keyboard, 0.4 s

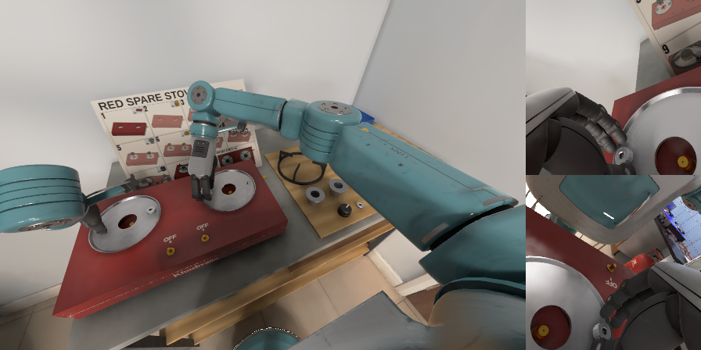R -144 359 293, -10 99 -7, -10 -8 -99, 23, tips 15 28 125, 24 66 125, 6 65 125. L -372 359 193, -11 99 -2, 85 9 -51, 23, tips 15 -28 124, 24 -66 125, 7 -66 125. Base. Head -23 46. Camera 1277, 0 72 70, 100 0 0

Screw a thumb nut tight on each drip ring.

R> f2 w1 x12 thumb 0 8 0 index 0 -6 0 middle 0 -3 0 L> a1 f2 w1 x9 thumb 0 -4 0 index 0 4 0 middle 0 6 0
